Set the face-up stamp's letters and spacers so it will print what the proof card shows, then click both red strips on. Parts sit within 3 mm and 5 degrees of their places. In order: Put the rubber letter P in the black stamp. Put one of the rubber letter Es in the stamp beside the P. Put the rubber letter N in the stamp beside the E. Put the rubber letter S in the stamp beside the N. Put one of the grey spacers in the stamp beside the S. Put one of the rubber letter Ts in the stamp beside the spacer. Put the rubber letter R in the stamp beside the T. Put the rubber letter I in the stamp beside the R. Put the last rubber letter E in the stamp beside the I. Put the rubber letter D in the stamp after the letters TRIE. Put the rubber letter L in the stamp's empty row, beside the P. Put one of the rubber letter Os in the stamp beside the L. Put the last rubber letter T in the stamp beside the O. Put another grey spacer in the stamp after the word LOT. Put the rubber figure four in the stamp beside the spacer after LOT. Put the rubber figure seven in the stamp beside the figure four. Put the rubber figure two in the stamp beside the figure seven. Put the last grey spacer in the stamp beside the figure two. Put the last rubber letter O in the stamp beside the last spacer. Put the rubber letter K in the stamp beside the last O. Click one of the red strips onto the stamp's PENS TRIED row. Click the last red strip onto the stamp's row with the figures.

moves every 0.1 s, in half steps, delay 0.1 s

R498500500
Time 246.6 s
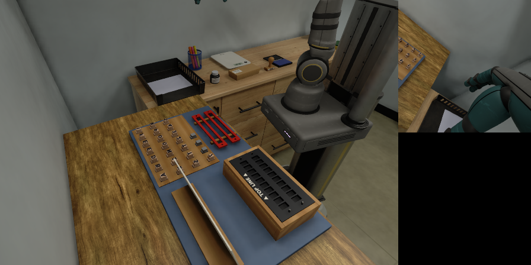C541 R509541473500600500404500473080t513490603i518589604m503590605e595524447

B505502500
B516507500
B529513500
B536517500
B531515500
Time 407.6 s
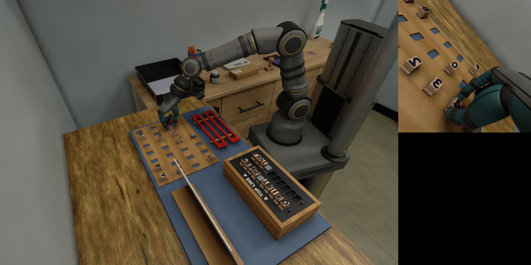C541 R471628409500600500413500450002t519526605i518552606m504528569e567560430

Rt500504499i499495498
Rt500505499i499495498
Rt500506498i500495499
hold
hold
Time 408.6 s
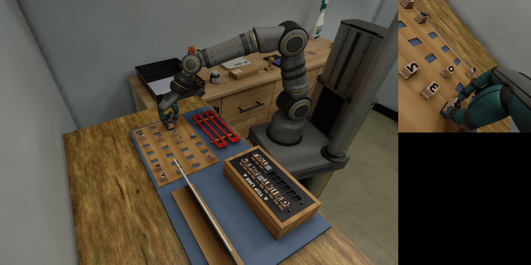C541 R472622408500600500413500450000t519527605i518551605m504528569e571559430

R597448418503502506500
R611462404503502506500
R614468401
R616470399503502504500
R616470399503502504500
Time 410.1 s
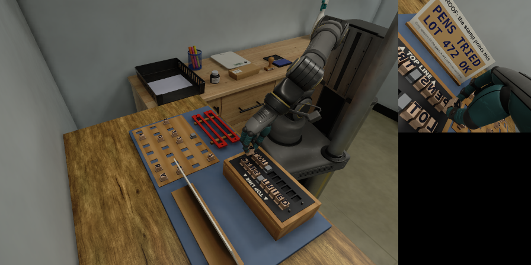C541 R536605352489599507412493453000t519527605i518551605m504528569e598557433

R563522448503502504500
R534530470503502504500
R513530490
R502522498500500502500
hold
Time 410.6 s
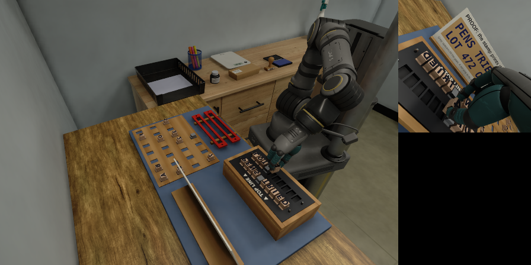C541 R547609344486599509411492454000t519527605i518551605m504528569e594557430

hold
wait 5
R496500503
hold
hold
hold
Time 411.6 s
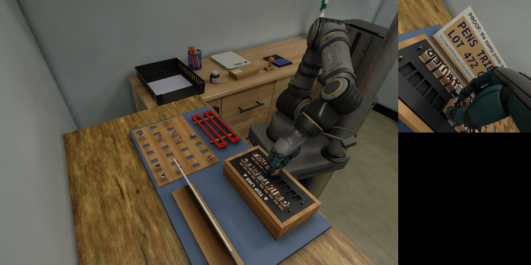C541 R546610344486599509412491454000t519527605i518551605m504528569e594557430

hold
R496502503502492498500
R495504505503486495500
R495506505503484495500
R496508503502490498500
R496508503
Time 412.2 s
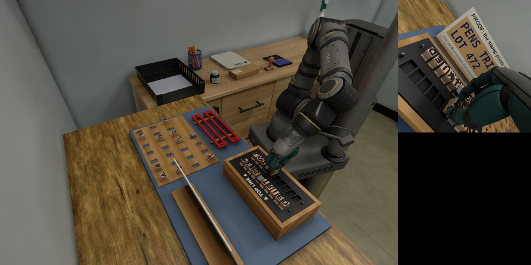C541 R546611344487599509414494449000t519527605i518551605m504528569e595557431

R498506500
R500504500
R502504500500500498500
R500504500495500493500
R496506503490500485500
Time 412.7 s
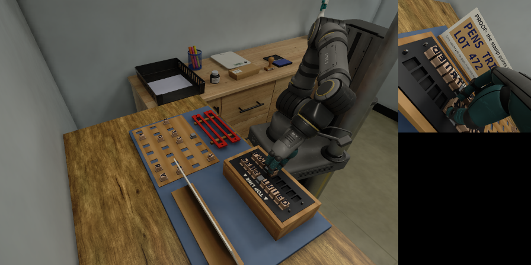C541 R546612344487599509415494448000t519527605i518551605m504528569e595557431

R491508505486500478500
R489510508486500476500
R491508505489500481500
hold
hold
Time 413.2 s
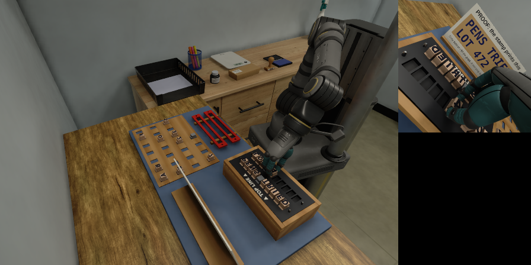C541 R545614345500600502415501448000t519527605i518551605m504528569e596557432

hold
hold
Rt503494500i500506500
Rt505489499i500511499
Rt506485499i500514499
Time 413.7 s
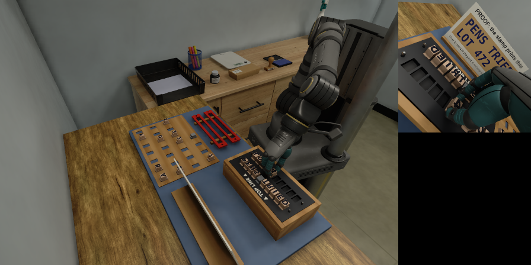C541 R545614345501600501415501448006t521523604i518555605m504528569e596557432

Rt502492500i500507500
Rt498500500i500499500
Rt496505501i500495501
hold
Rt498503500i500497500
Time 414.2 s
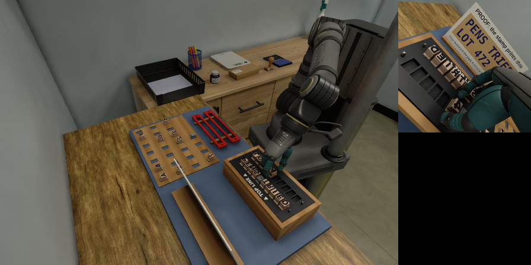C541 R545614345500600501415501448013t521518605i518559605m504528569e596557432

hold
Rt499501500i500499500
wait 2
R496484503
R491468507
R465462524
R438468544500502500500
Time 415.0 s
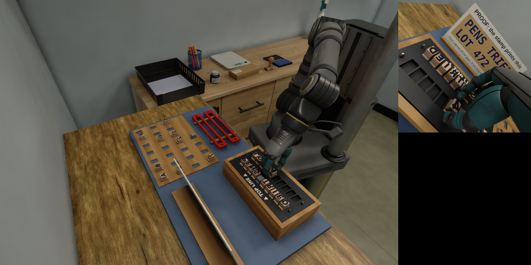C541 R545612345501600501415501448010t519520605i518558605m504528569e596557433

R411482562
R396492573
R391502578498502500500
R389512578498504502500
R393530577
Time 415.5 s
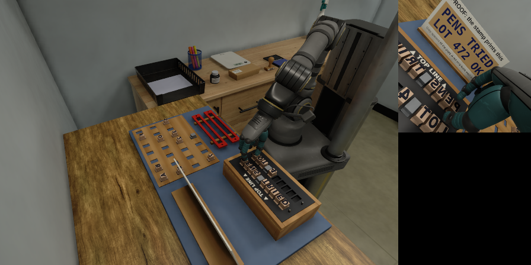C541 R528609357501600501414501449010t519520605i518558605m504528569e596557434

R398548573
R409558565500504500500
R422560557
R444552541500504500500
R464546526
